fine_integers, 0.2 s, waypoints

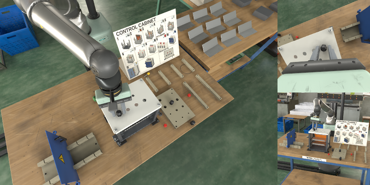R 739 -44 245, 25 -6 -97, -24 -97 0, 29. Base. Camera 935 -81 750, -40 26 -88, 52 86 2
73897,-4378,24483,30601,-3794,4041,2935,0,0,0

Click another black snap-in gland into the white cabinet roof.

73758,-4228,25732,30587,-3859,4037,2935,0,1,0
